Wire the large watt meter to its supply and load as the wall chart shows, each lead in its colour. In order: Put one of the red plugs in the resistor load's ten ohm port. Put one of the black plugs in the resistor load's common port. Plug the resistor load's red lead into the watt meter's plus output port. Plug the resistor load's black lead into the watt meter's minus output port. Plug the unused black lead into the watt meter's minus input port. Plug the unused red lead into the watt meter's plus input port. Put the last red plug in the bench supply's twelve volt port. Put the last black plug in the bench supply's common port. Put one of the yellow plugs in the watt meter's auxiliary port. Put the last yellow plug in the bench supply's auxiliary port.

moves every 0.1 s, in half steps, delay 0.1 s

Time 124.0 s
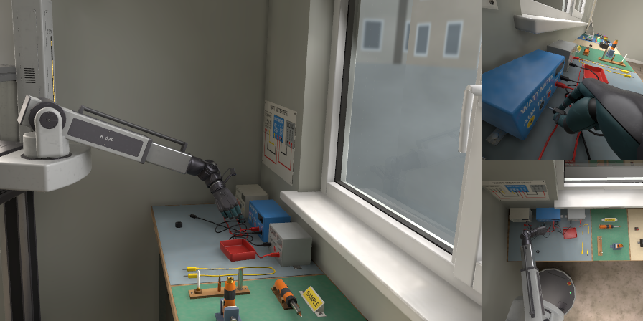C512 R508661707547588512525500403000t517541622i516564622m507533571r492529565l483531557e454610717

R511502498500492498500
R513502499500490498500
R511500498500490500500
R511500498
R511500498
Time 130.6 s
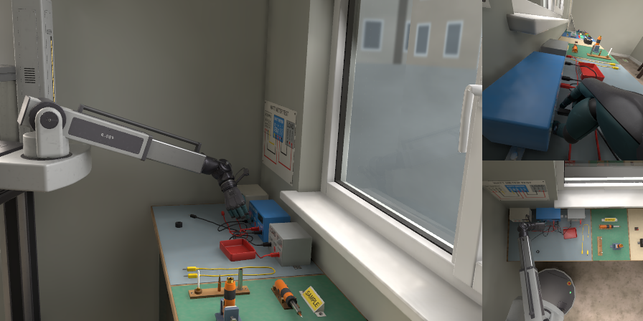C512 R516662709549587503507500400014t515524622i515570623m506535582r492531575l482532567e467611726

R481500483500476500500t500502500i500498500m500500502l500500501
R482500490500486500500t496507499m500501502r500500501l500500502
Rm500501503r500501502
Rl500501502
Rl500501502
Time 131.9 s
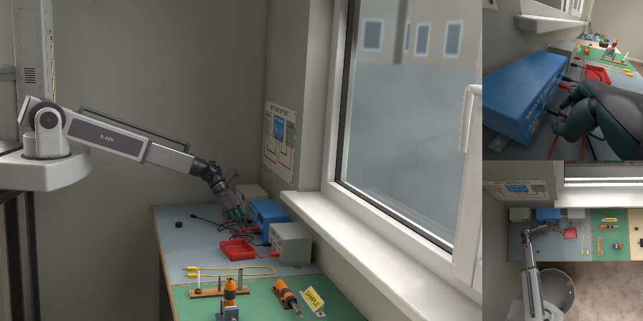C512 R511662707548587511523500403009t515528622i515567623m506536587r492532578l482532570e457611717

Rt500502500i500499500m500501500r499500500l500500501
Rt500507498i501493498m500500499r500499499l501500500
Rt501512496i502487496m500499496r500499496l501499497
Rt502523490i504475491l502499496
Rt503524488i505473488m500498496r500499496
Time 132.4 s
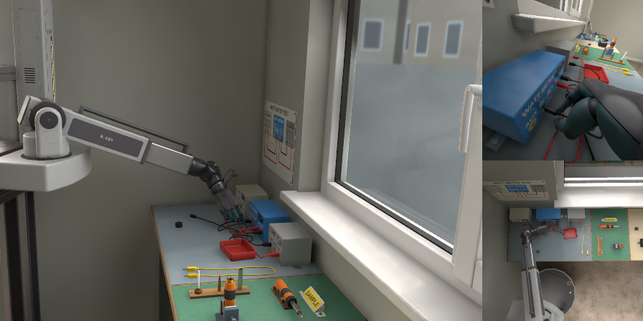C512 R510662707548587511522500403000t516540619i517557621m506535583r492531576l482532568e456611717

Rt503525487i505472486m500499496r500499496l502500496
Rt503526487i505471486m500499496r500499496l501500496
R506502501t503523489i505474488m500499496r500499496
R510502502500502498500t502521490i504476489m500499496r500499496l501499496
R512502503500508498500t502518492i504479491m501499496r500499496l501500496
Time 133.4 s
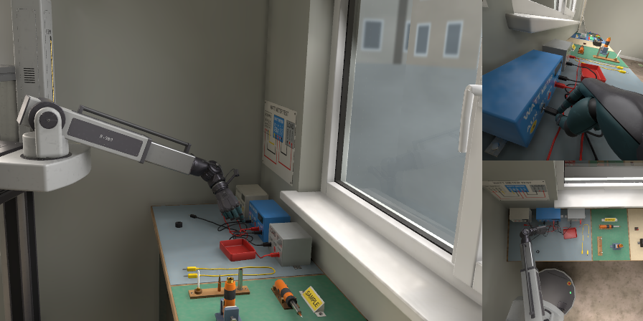C512 R510662707549587508516500401000t514541620i517556621m507533573r492528566l483531558e458611719

R519504507500518500500r500501497
R525504508500520500500
R527504508500516498500t506525486i506470485m500500499l501500500
R526504510502510499500t506520490i505475489r499500499l501500501
Rt506515493i504479492m500500501r499500500l501500502
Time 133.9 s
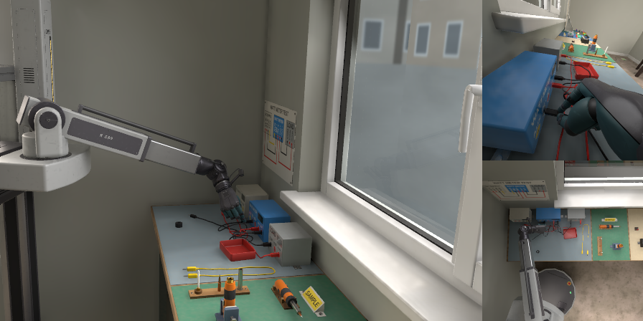C512 R512662707549587500500500400000t511543620i517557621m507533571r492529564l483531557e464612724

R519506509t506515493i504477491m500500503r499500501l501500503
R519508507t506510496i503482494r500500501l501500504
R519508505500498498500t505504499i502488496m500500505r500500502l501500504
R520508503t505502500i502489497m500500506r500501503l500501505
R518506500m500501507r499501504l500501505
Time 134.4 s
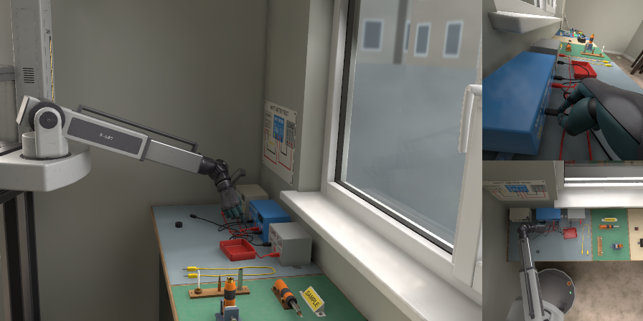C512 R512662707549587498497500400000t511544620i516559622m507533573r492529568l483531561e465612725

hold
R520504503
R518504504m500501506r500500501l501500502
R515504506502494499500
R512504503502486500500
R510504500500482500500m500500506l500501502
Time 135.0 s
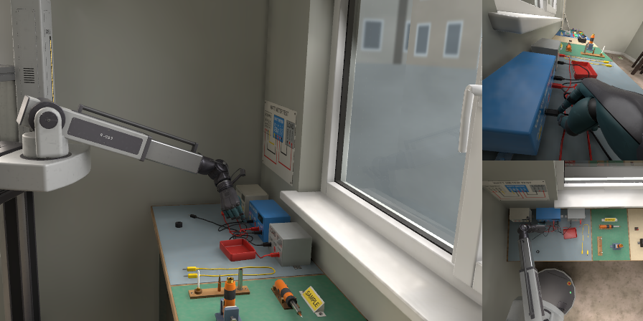C512 R512662707549587500499500400000t511543620i516559622m507534575r492530573l483531565e464612724

R510506502500488498500t505504499
hold
R512504503
hold
Rt504504499i502491497
Rt504498500i501496499m500500506r500500501l501500502
Rt503491501i499504500m500502505r500501503l500501502
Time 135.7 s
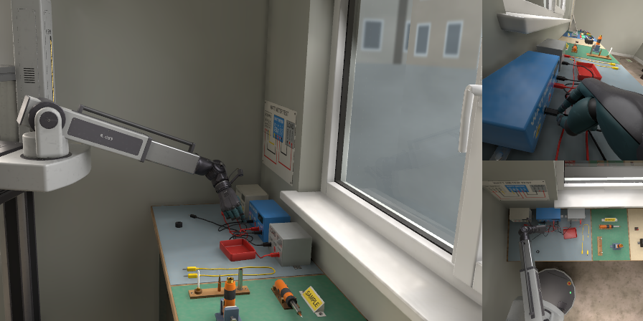C512 R512662707549587503506500400000t512543620i516558621m507534577r492530573l482532566e462611722

Rt503488501i499507501m500502506l500501502
Rt503489501i499507501m500501503r499501503l500501502
Rt501494501i500504501m500501505
Ri500502500l500500502
Ri500499500
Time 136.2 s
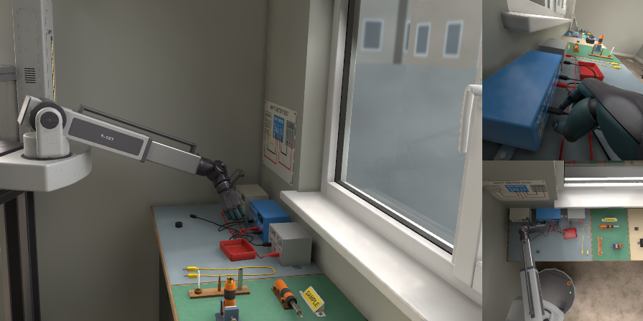C512 R513663708550587504507500400007t515530622i515566623m507536583r491532577l482532569e463612723

Ri500499500
Rl501500501
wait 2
R497498495500490500500
R494496492500480500500
R492494492500480500500
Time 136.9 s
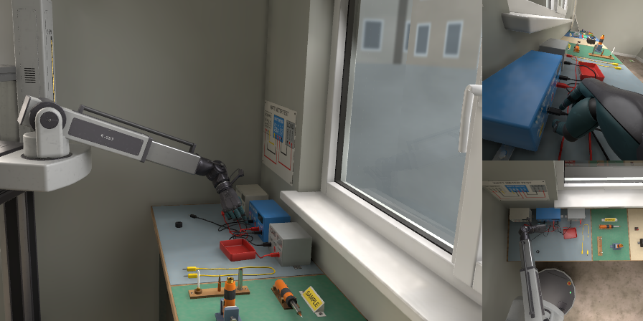C512 R513662708550587505510500400007t515529622i515566623m507536586r491532578l482532570e461612721

R493496494500482500500
R497498497
hold
hold
R499502498
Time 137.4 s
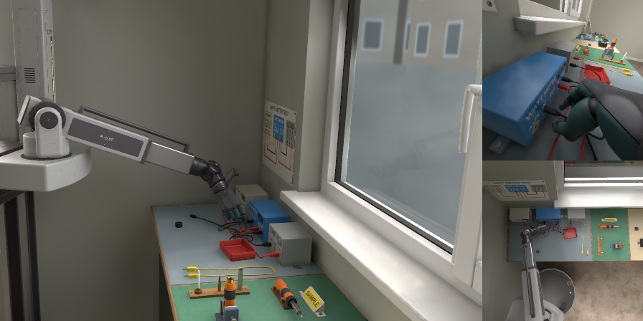C512 R511661707549587511522500402007t515529622i515566623m507536586r491532578l482532570e457610717

R499506498500498500500t500502500i500498500
R499506498t500505499i500495500
R500506498t501512497i502488498m500499497r501499496l501500498
Rt500502500i500498500m500500501r500500499l500500501
R500500500t500497501i500503501
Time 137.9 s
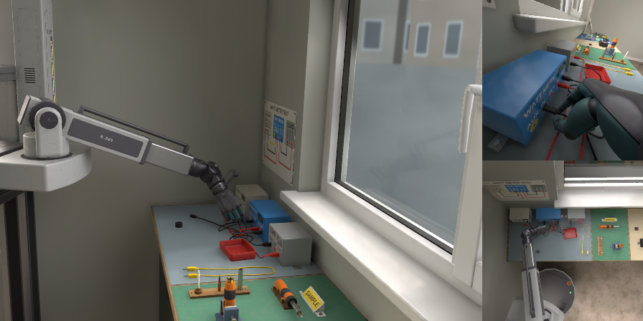C512 R511663707549587512523500403000t516536621i516559622m507536585r491531577l482532569e456612717

Rt499497501i499500500r500500501
R500500498t500503501i500499500
Rt500505500i500499500
Rt500502500i500498500
Rt501509496i502490497m500499498r500499498l501500499
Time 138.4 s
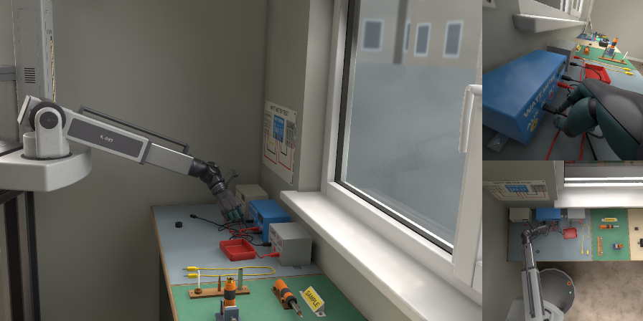C512 R511663707549587512523500403000t515537622i516560622m507536587r491532578l482532570e456612717

Rt500501500i500499500m499500500r500500499l501501500
Rt500503499i501496499
Rt501513494i502485495m500499497r500499497l501500498
Rt503525487i505473488m501498496r500499496l501499496
Rt504527485i506470486m501498496r500499496
Rm500498496r500499496l502499496
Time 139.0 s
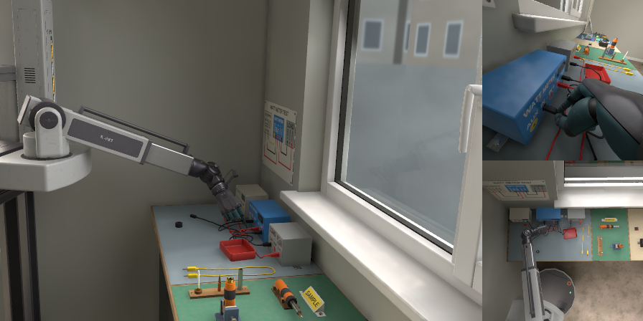C512 R511663707549587512523500403000t516541620i517557621m506536585r492531576l482532568e456612717

R506498501m500498496r500499496l502500496
R508500502t503525487i505472487m500498496r500499496l501500496
R509500504500506500500t503522489i505475489m500498496r500499496l501499496
R511500505500510500500t503519492i504479492m500498496r500499496l500499496
Rt502515495i503483494m500499496r500499496
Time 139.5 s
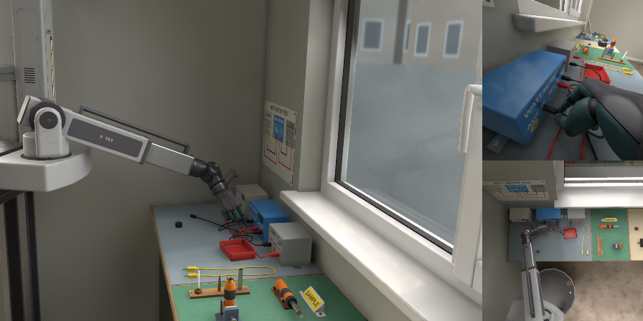C512 R511663707549587510521500402000t515542620i517557621m506535582r492529571l483531561e457612718

R510502502502502500500t503516494i504481493r500499496l500501498
R512502503502506500500t505525487i506471487m501499496r500500496
R511502505500512500500t505528484i506468484m501499496
R515502508500516500500t506528484m501499496r500500497l501500500
R519502507500520498500m500499496r500500497
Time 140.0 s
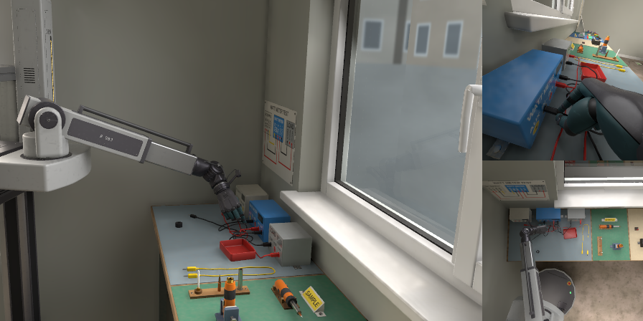C512 R511663707549587506511500401000t513543620i516557621m507535580r492529566l483531557e461612721

R521502507500518498500m500499496
R521502507500512500500m500499496
R520502509500506500500
R519502509m500499496
hold
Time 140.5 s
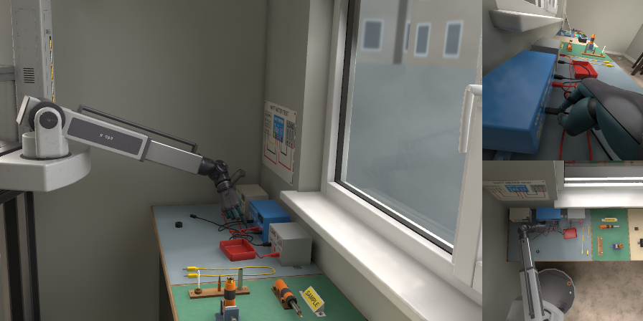C512 R512663708549587499498500400000t511545619i516559622m506536577r492529565l483531557e465613725

R519504505
R520504503t508524486m501499497
R520504501
R520502501
Rm500498498
R520500503
R518500504502496499500
R514500501502488499500m500499498
R508500500500480498500
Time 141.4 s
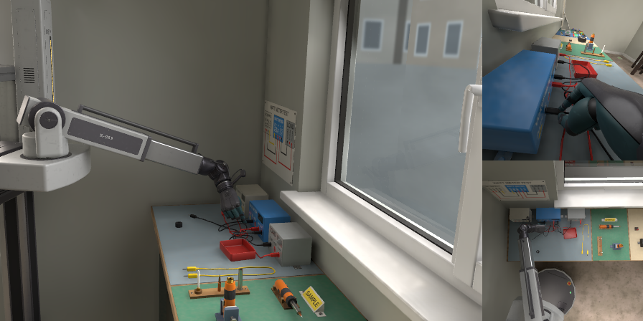C512 R512663708549587500500500400000t511545619i516559622m507534572r492529565l483531557e464612724

R508502500500484498500
R510500500
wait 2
Rt507521488i506469486m500499500r500500499
Rt505508496i503483494m500500506r500500503l500500505
Rt504491502i500499500m500502512r499502509l499501511
Rt504485503i499506501m499503514r499501508l499501509
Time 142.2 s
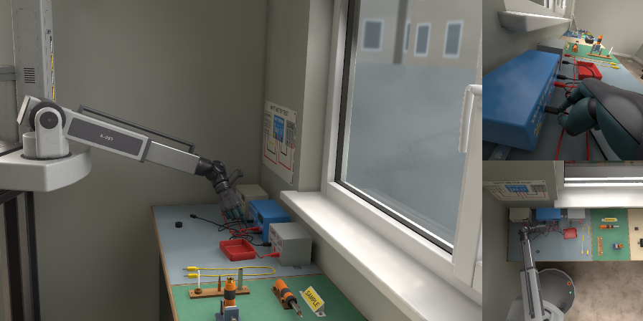C512 R512663707549587503506500400000t512544619i516560622m507533573r492529567l483531559e462612722

Rt503484503i499507501
Ri499506501m500502506r500501503l500501502
Rt500496500r500501503l500501502
Rt500501500r500501503l500501502
Rt500501500i500499500m500500501l500501504
Rt500501500i500498500
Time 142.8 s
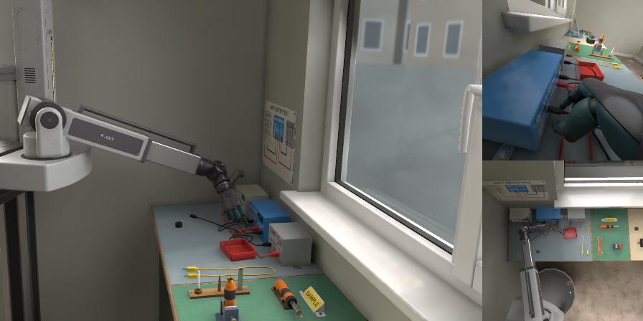C512 R513663708550587504507500400008t515529622i515568623m507536586r492531577l482532568e462612723

Rl500500502
Rl500500501
Rl500500501
R499498496500494500500
R496496493500486500500
R494494492500480500500
R493494494500480500500
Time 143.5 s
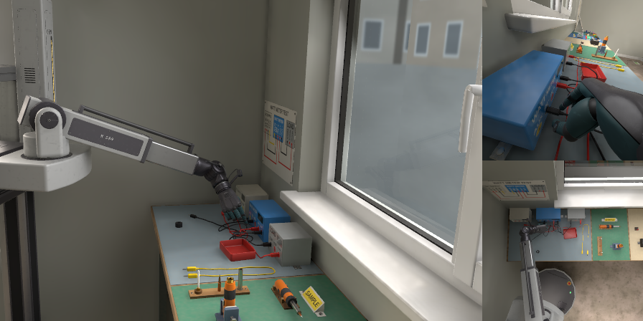C512 R512662707549587507514500401007t515529622i515566623m507536587r492531578l482532570e461612721

R493496496500486500500
R497498497
hold
hold
R493484496t500498500i500501500
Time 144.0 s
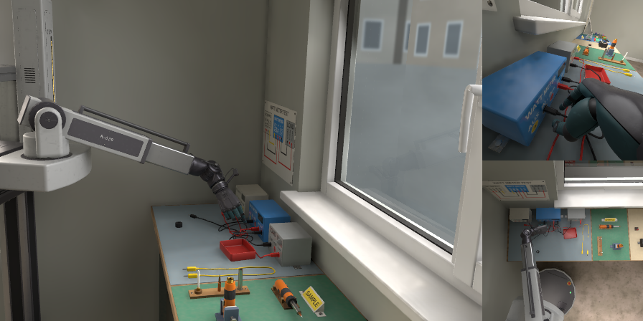C512 R511661707549587511523500403007t515529622i515566623m507536587r492531578l482532570e457611717

R481466495500496500500t500497500i500503500
R471452501500484500500
R467450511500470500500t500498500
R470466522502454500500
R478482532502440500500
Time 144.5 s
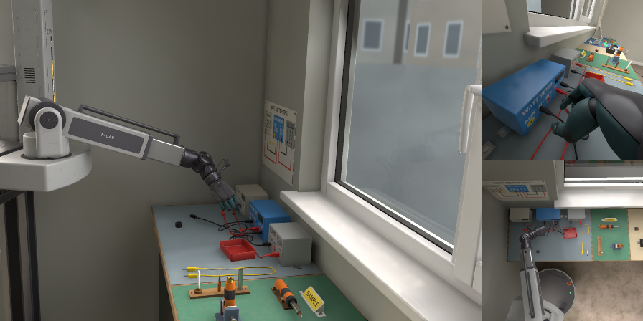C512 R504651710545587522543500410011t515526622i515569623m507536587r492531578l482532570e445601712

R485492536500436500500
R487496536500436500500
R487496536500436500500
R488496534502440500500
R489498530502446500500
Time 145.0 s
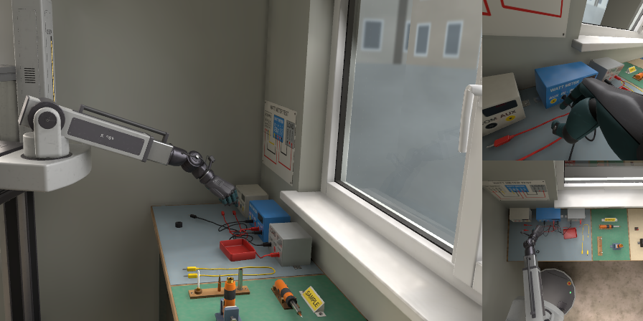C512 R499649720527587541584500445012t515526622i515569623m507536587r492531578l482532570e439599703

R492498525502452500500
R494498523502458500500
R495498521500460500500
R494498523500462500500
R494500523501462502500
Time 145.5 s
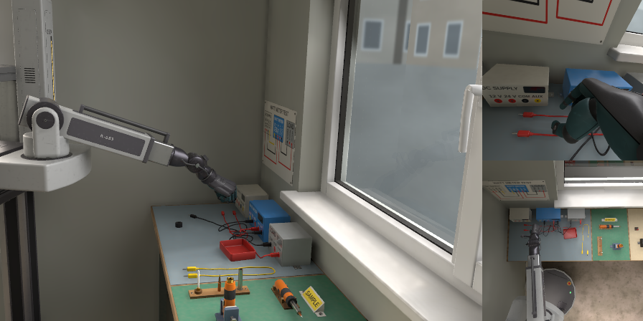C512 R496648728508587549599500485012t515526622i515569623m507536587r492531578l482532570e441598696

R494506523501464502500
R494512525502466500500
R496522524502472500500
R497530520502478500500
R496532516500486500500
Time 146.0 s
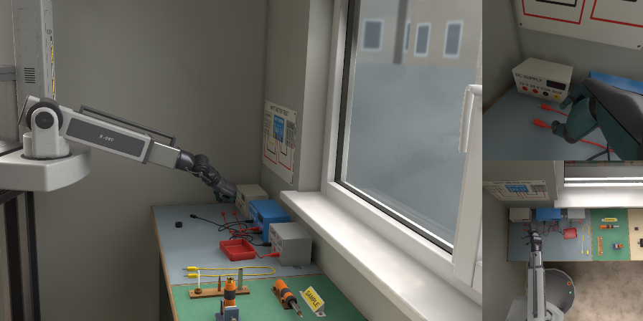C512 R493652735493587549599500515012t515526622i515569623m507536587r492531578l482532570e447600695

R498526508
R500514502
R500504500501500502500
hold
hold
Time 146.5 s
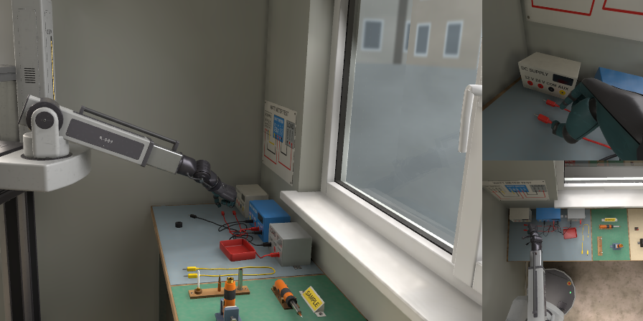C512 R493656737490587549598500519012t515526622i515569623m507536587r492531578l482532570e449605696

hold
R500508510500502500500
R496518524500506498500t500505499i500498500m500500499r500500499l501500500
R492526533500508498500t500501500i500501500m499500500r500501500l500500501
R492528533500508500500t500502500i500501500
R494528523500506500500t500498500i500501500l500500501
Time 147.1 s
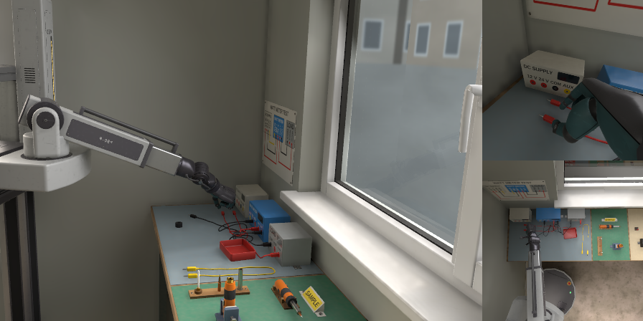C512 R492660742493587549599500515009t515529622i515568623m506536587r492531578l482532570e447608701

R497530512
R499524506m501500500r500499500
R500516500
R500510498
hold
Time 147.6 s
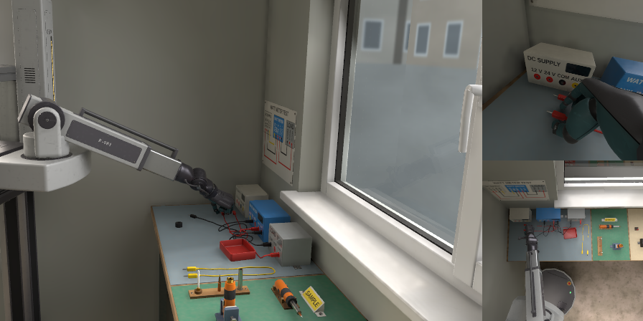C512 R491667746494587549599500513011t515527622i515569623m506536587r492531579l482532571e446614705

hold
Rt500502501i500499500
Rt499503501i500498500
Rt499504501
Rt499505500i500497500
Rt499506500i500497500
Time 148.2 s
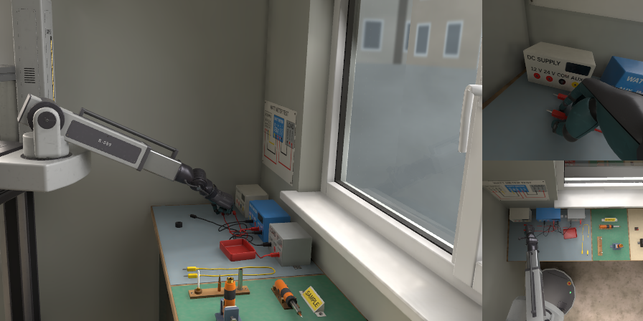C512 R491667745494587549599500513009t516528623i515567623m507536587r492531579l482532571e446614705

Rt499507499
Ri500496499
Rt499508499i500495499
Rt499507499i500498500
Rt499507499i500502500
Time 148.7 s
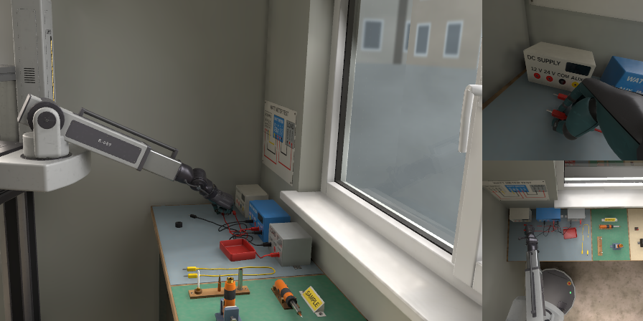C512 R490667745494587549599500513003t516531623i516561622m507536587r492531579l482532571e446614705

Rt499507499i500502500
Rt499507499i500498500
Rt499507499i500498500
Rt499507499i500501500
Rt498507499i500499500
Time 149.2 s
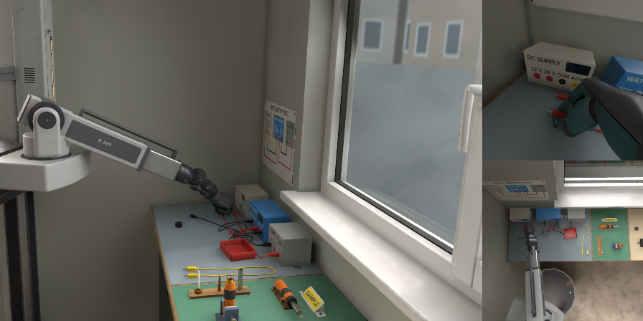C512 R491667745494587549599500513000t517535623i516561622m507536587r492531579l482532571e446614705

Rt498507499i500496499
Rt498508499
Rt498505498i500499500
Rt499509496i501496499m500499498r500500498l501500499
Rt500514494i502491498m500498496r500499496l502499496
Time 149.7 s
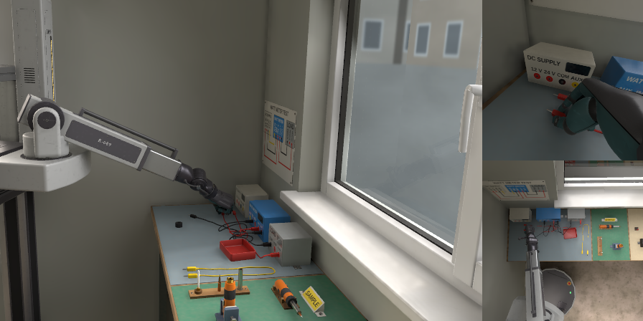C512 R490667745494587549599500513000t517536624i516561622m507536587r492531579l482532571e446614705

Rt500515494i502488497m500498496
Rm500498496r500499496l502499496
Rm500498496r500499496l502499496
Rm500498496r500499496l501499496
R502502499m500499496r500499496l501499496
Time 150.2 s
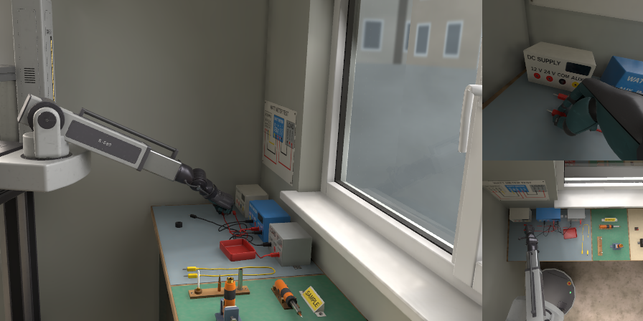C512 R491667746494587549599500513000t517538623i516560622m507534581r492530574l484530564e446614705

Rm500499496r500499496l501500497
Rm500499496r500499496l501500497
Rm500499496r500499496
Rm500499496r500499496l500500498
R502494499500504500500t500519492i502485495m500499496r500500496
R502480499500508500500t500520492i502483495m500500496l500501499
R501470496500514500500t501517493i502486496r500500497l500501499
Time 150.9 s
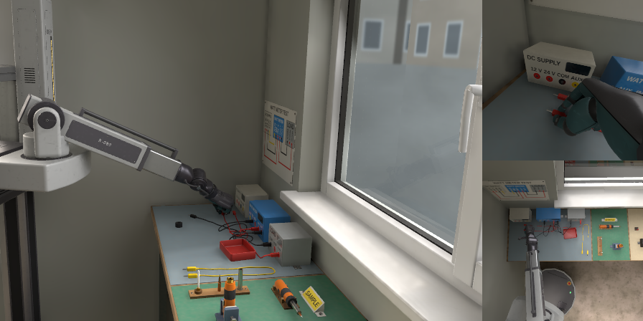C512 R491667746494587549599500511000t516538623i516560622m507532574r492528567l484530558e446614705

R499468494500520500500t501511496i501491498m500500497r500500497l500501499
R499470494500526500500t501509496i501493498m500501498
R500474492500530500500m500501499r500501498l500500501
R502478484500532500500
R504480476500534498500t501510497i501491498m500500501
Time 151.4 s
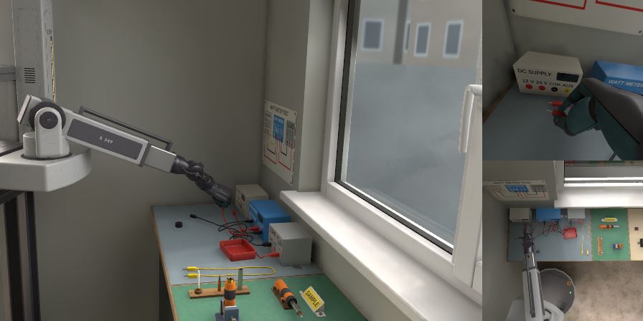C512 R491658744506587549599500488000t516538622i516561622m507533570r492529564l483531557e439606709

R508484465500540498500l501500501
R511486447502548500500t502511496i502488497
R515490429502556500500t502513495i502487497m500500499l501500500
R518494414500562500500t501516494i502486496
R521496404498566500500t501517492i502484495r499500498
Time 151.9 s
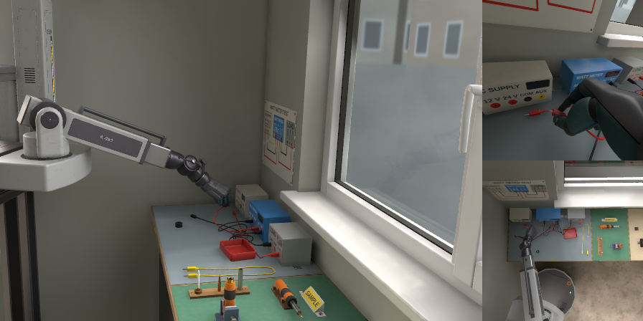C512 R494654730526586543585501447000t517538623i516560622m507533571r493529564l483531557e435603709

R520498398498568500500t502519491i503483494
R522502400500564500500t502519492
R523504405500560500500i503482494
R527512420498554500500
R535524440498542500500
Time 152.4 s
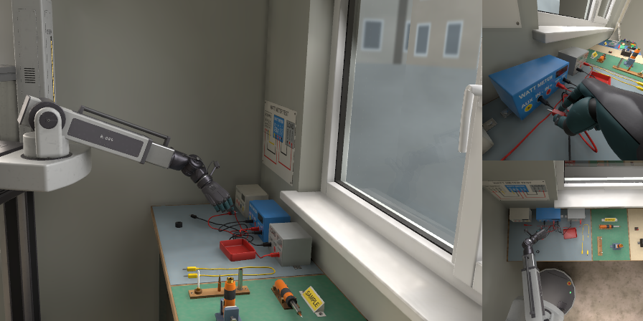C512 R499654706545586524546501411000t517539622i516560622m507533570r492529564l483531556e441603707

R539530464500528502500
R539530485500514502500t501515494i503484495
R533524498t500513495i502486496
R526516502500502500500t500508497i501492498
R518508502
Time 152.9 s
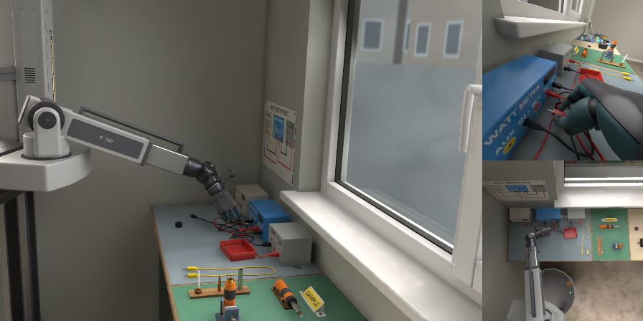C512 R510661697549586512524500403000t517539622i516561622m507533570r492529564l483531556e455610708

Rt500508497i501491498m500500501r500500499l501500501
hold
hold
hold
hold
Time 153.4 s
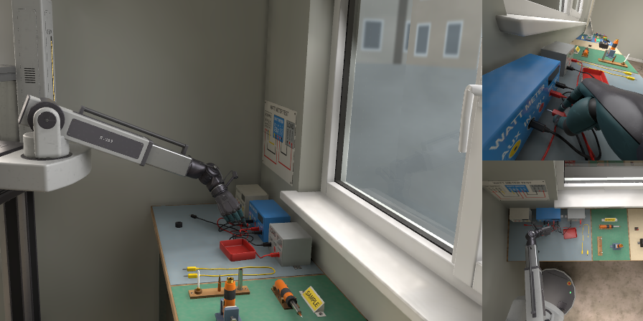C512 R511662697549586512524500403000t517538623i516560622m507533571r492529564l483531557e456611708

R504500499500498498500
R510500500501494496500
R511500498501494496500
R511498498501496496500
R510498500
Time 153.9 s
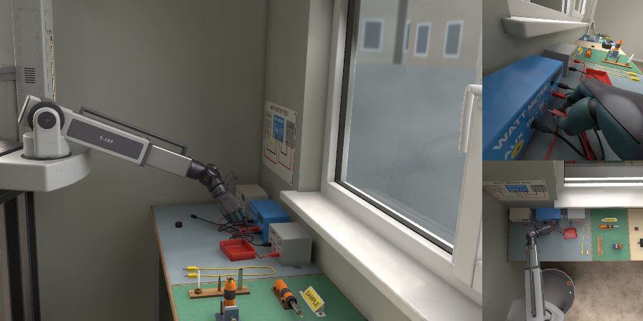C512 R513662698550585514527500404000t517538623i516560622m507533571r492529564l483531557e456611708

R508500500500498500500
R508500500
R508500500
hold
hold
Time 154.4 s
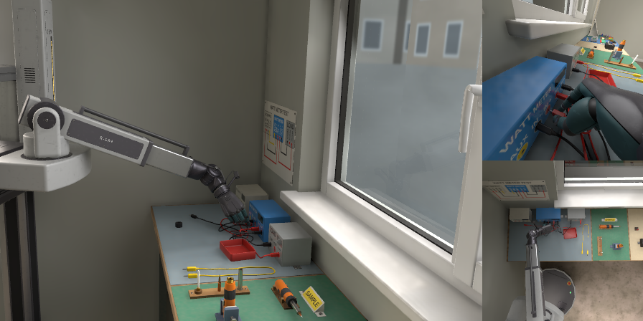C512 R515661698551585515528500404000t517538623i516560622m507533571r492529564l483531557e457611708

hold
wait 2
R504500499500506500500
R506500499500510500500
R508500502500510500500t501510496
R508500502500510500500t502512495i501490497
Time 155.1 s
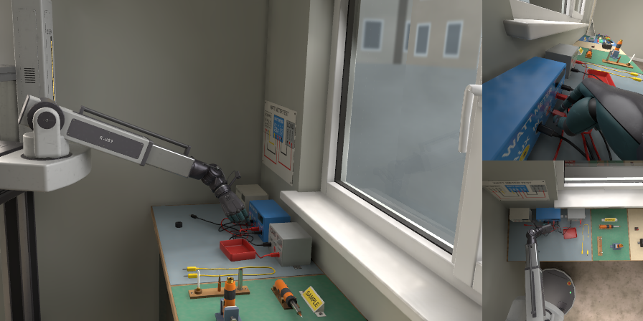C512 R515661698551585513525500403000t516537623i516560622m507533571r492529564l483531557e459611709

Rt503514495i502488497m500500499
R504502499t503515494i502486496
Rt503517494i503484495
Rt503519492i503482494
Rt504524489i504477491m500500501
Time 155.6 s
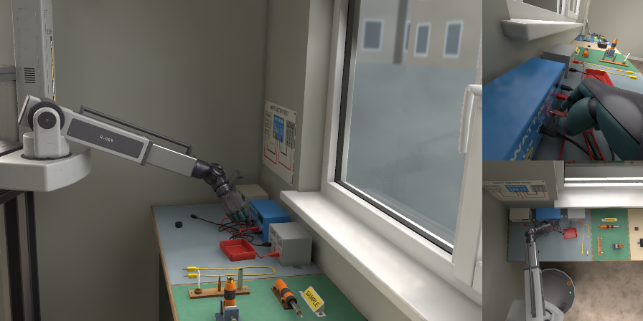C512 R516661699552585510520499402000t516538622i516560622m507533570r492529564l483531557e460611711

R504502499500502500500t507538477i508462480m500500502r499501500l501500502
R504502501500504500500t509547464i511453468m500500501
R503500503502506500500t510548463i511453467r499500499l500500501
R505500503502508500500i512452467m500500499r500500498
R507502504500514500500t509545465i512451466
